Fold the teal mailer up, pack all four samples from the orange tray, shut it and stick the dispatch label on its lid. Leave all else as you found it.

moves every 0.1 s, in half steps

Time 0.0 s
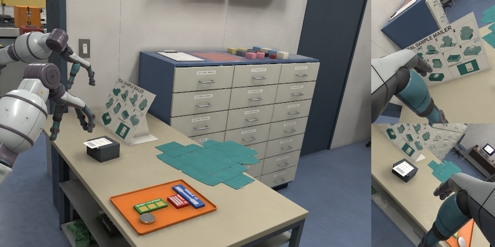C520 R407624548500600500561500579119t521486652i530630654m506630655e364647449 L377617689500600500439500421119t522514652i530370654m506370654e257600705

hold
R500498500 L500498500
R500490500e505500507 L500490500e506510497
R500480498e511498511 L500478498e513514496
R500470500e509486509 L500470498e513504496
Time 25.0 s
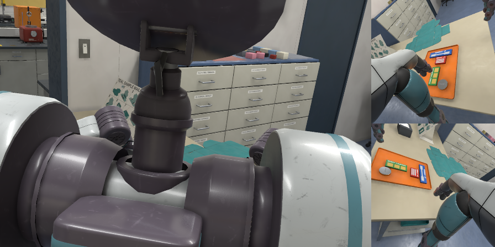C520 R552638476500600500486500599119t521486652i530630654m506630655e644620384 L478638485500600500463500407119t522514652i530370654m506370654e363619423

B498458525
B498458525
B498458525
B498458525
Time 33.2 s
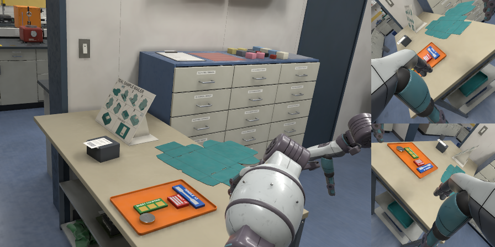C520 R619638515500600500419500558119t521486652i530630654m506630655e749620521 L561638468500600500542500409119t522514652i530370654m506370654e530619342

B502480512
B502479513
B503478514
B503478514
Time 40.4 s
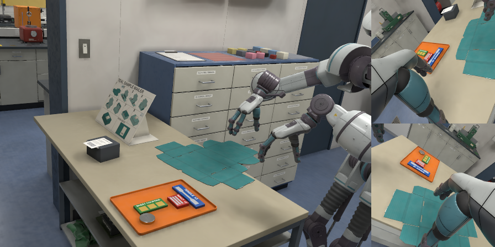C520 R581638634500600500416500446119t521486652i530630654m506630655e625620757 L604638563500600500600500505119t522514652i530370654m506370654e709619486

B503471518
B503472517
B503472517
B503473516
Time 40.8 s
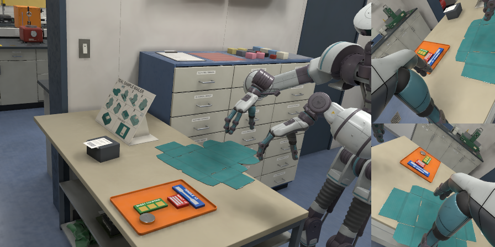C520 R577638638500600500419500442119t521486652i530630654m506630655e614620762 L603638567500600500600500510119t522514652i530370654m506370654e713619497

B503474516
B503475515
B503476515
B503477514
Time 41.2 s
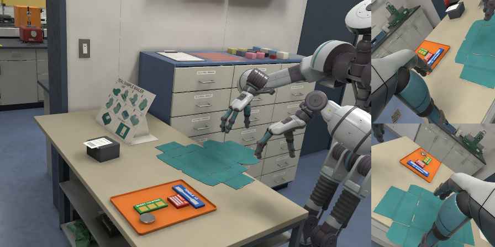C520 R573638641500600500421500438119t521486652i530630654m506630655e604620767 L602638572500600500599500515119t522514652i530370654m506370654e714619506

B503477514
B503478513
B502480513
B502481512
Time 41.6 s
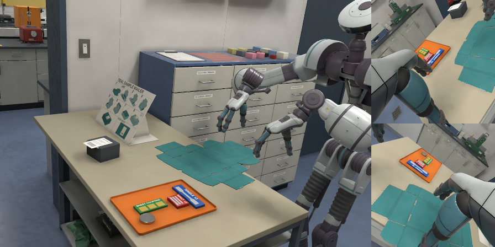C520 R569638643500600500424500435119t521486652i530630654m506630655e595620770 L601638575500600500598500519119t522514652i530370654m506370654e716619514

B502481511
B502482511
B502484510
B502485509
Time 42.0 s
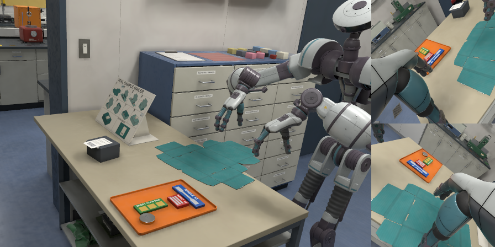C520 R566638645500600500426500433119t521486652i530630654m506630655e588620773 L600638578500600500598500522119t522514652i530370654m506370654e717619521

B501485509
B501486509
B501488508
B502489507
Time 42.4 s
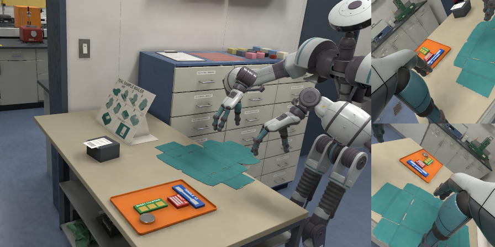C520 R563638646500600500428500431119t521486652i530630654m506630655e582620775 L600638580500600500597500524119t522514652i530370654m506370654e718619526

B501490506
B501490505
B501491505
B501493505
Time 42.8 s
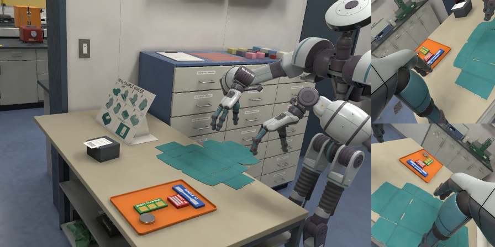C520 R561638647500600500429500429119t521486652i530630654m506630655e578620776 L599638582500600500597500526119t522514652i530370654m506370654e718619530

B501494504
B500495503
B500496502
hold
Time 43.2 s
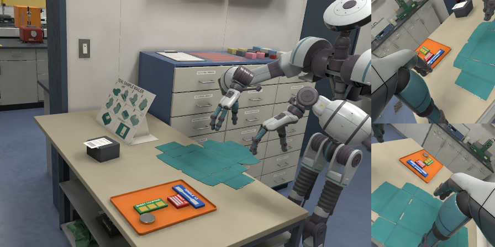C520 R560638647500600500430500429119t521486652i530630654m506630655e576620777 L598639583500600500596500527119t522514652i530370654m506370654e718619532

B500499501
hold
hold
hold
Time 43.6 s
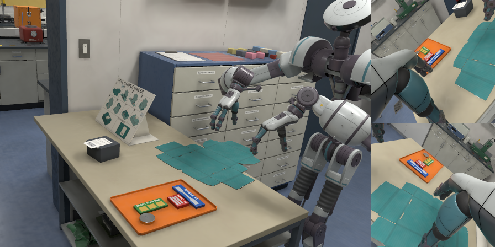C520 R560638647500600500430500429119t521486652i530630654m506630655e576620777 L599638583500600500596500527119t522514652i530370654m506370654e718619532

hold
B500501500
B503506501
B507514502
B510521502
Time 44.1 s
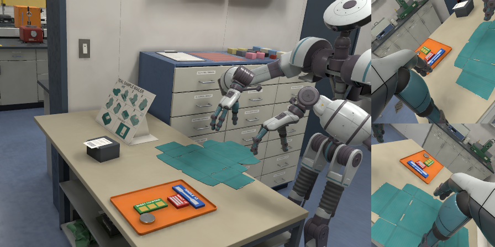C520 R561638645500600499430499428119t521486652i530630654m506630655e576620774 L599638581500600499596500527119t522514652i530370654m506370654e719619529

B511524503
B510522503
B506514502
hold
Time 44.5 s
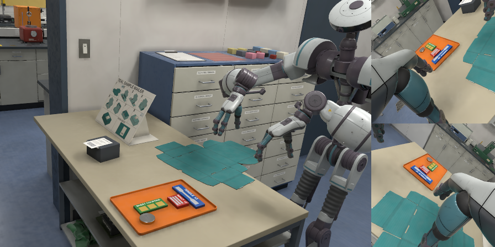C520 R562639632500600500431500428119t521486652i530630654m506630655e576620763 L601639568500600501596500528119t522514652i530370654m506370654e721619520

hold
hold
hold
hold
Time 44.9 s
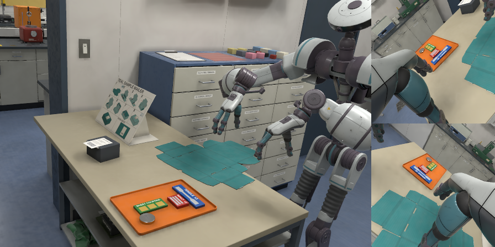C520 R562638635500600500431499428119t521486652i530630654m506630655e576620764 L601638571500600500596500528119t522514652i530370654m506370654e721619520

hold
hold
hold
hold
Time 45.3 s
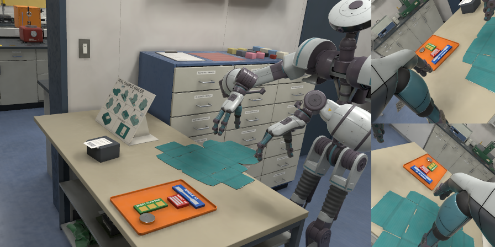C520 R562638634500600500431500428119t521486652i530630654m506630655e576620763 L601638569500600500596500528119t522514652i530370654m506370654e721619520

hold
R505508507500492500500t500502501i500498501m500497500 L482508508502500497500t500498501i500502501m500503500
R509516519497482501500t500506501i500494501m500494500 L460514516502498492500t500494501i500506501m500506500
R510526534496476500500t500509501i500491501m500491500 L437522528503496490500t500491501i500509501m500509500
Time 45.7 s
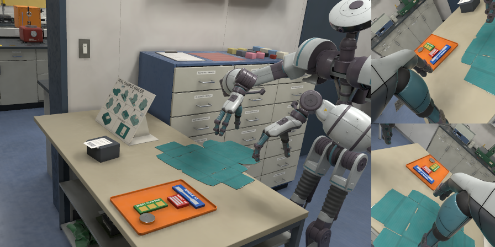C520 R563640635499600500435499424118t521489653i530626654m506627654e578619768 L597640571503600501596497528117t522511653i530373654m506373654e715621521

R512530542496472500500t500510501i500490500m500490500 L422526538504496489500t500490501i500510500m500510500
R517536550493468500500t500510500i500490500m500489500 L412530543505496484500t500490500i500510500m500511500
R520540553493464500500t500510500i500490500m500489500 L408532543505494484500t500490500i500510500m500511500
R522544557493460500500t500511500i500490500m500489500 L405532544505494484500t500489500i500510500m500511500
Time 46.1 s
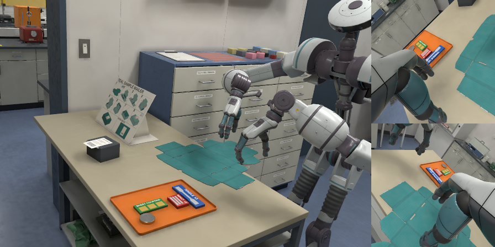C520 R566648645498600496455496411091t522502653i530613655m506614654e585611785 L579646579514599506594485532091t522498653i530387655m506386654e692626530

R524546558494458499500t500511500i500490500m500489500 L405534544505496484500t500489500i500510500m500511500
R523544560492458498500t500511500i500490500m500489500 L405534544504496486500t500489500i500510500m500511500e396498555
R522544562492458498500t500510500i500489500m500489500 L406534542505494487500t500490500i500511500m500511500e402494556
R522544562493460500500t500510500i500489500m500489500 L406534542505494487500t500490500i500511500m500511500
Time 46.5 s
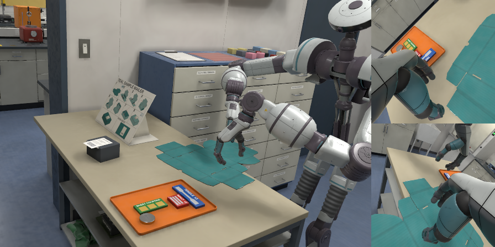C520 R572657658500600492485492402064t522515653i530600655m506600655e592598800 L559654589526596511590472534064t522485653i530400655m506400654e668626542

R523542560493460500500t500509500i500489500m500489500 L406534542504494486500t500491500i500505500m500505500
R521542559494462499500t500509500i500489500m500489500 L406536542504496486500t500493500i500505500m500505500
R519538555494466499500t500509500i500494500m500495500 L407534540505496487500t500498500i500504500m500504500
R514534548494472499500t500509500i500494500m500495500 L413532537504494489500t500502500i500501500m499500500
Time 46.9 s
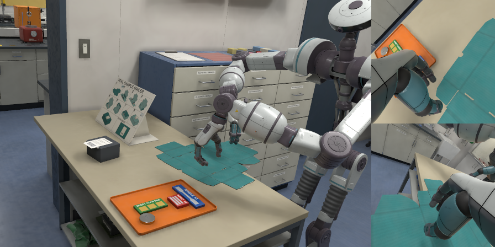C520 R576666670502599487513487402040t522527653i530587655m506587655e597588808 L539661598537591516584459535047t522476653i530408655m506408654e647623558

R513528540497476498500t500502499i500496499 L422528533503494490500t500495499i500505499m500502499
R511522532498478499500t501513497i500487497m500492498 L441522526501496494500t500499500i500501500m500501500
R510516522498482499500t500501500i500499500m500498500 L457516519502498497500t500497500i500503500
R505508512t500505500i500498500m500499500 L477508507t500492499i500505499m500503500
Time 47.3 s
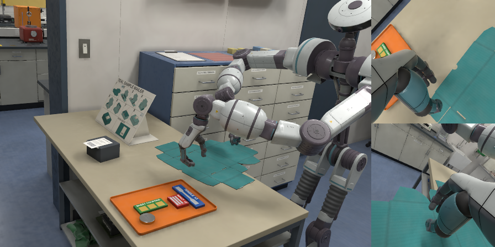C520 R578671677504599485528484405023t522536652i530578653m506581654e599585810 L526666604544588520580452537044t522474653i530411655m506410654e634618572

Rt499496501i500506501m500502501 Lt499500500i500499500m500500501
R501500498 L502502497m500499500
Lm500499500
Lt500502500
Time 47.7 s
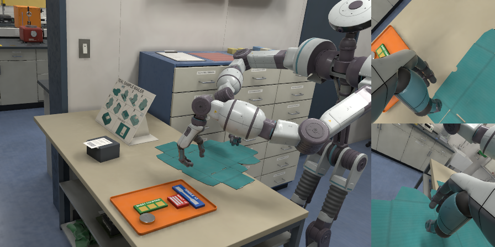C520 R579671677505599485529485406030t521533653i530583654m506583654e599585810 L525666604543588520580453537043t521474653i530410655m506410654e634618572

hold
L497508501
L496522502501500498500
R497510501 L495534504502500497500
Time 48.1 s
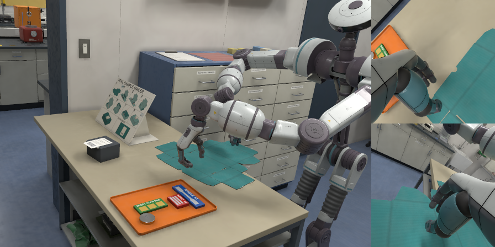C520 R579671677505599485529485406030t521533653i530583654m506583654e599585810 L525668604543588520580452537044t521474653i530410655m506410654e633618573

R492526502 L494538506
R489540503 L494536506499500497500e495500513
R491544504 L495532504499500497500
R494538503 L496520502501500498500
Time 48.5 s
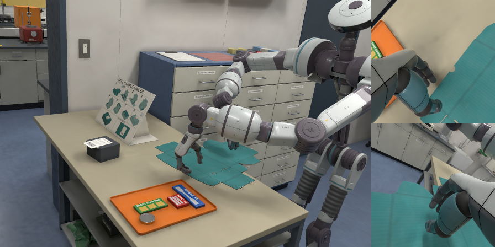C520 R577678678505599485529484406030t521533653i530583654m506583654e599590809 L524675606545587521579450536044t521474653i530410655m506410654e632619576

R497530501
R500524500 L500502500
R500522500
R500524500
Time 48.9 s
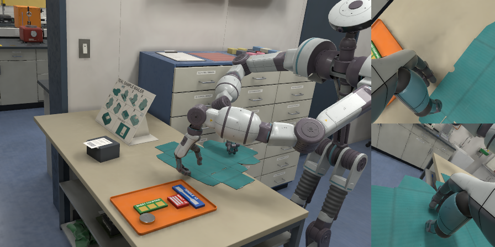C520 R576684678505599485529484406030t521533653i530583654m506583654e599593808 L524677606546586521579450536044t521474653i530410655m506410654e632619577

R500524500
R500518500 L504500505
L514502513
R500502500 L521502519
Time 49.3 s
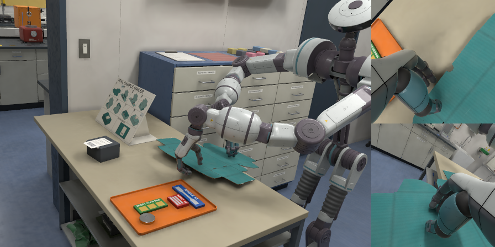C520 R576688678505599485529484406030t521533653i530583654m506583654e599595807 L525677607546587521579450536044t521474653i530410655m506410654e633620577

L524502523
L523502525
Rt500500501 L521502524
R500490500 L514500515
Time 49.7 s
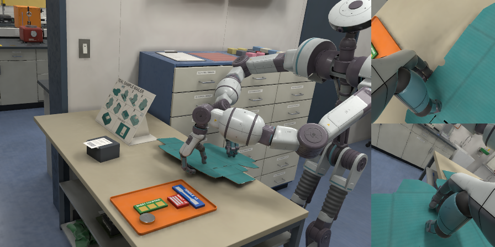C520 R576688678505599485529484406030t521532653i530583654m506583654e599596807 L530677612545587521579450536044t521474653i530410655m506410654e636624575

R500474500 L508500507
R500460500
R500454500t500500499
R495458497
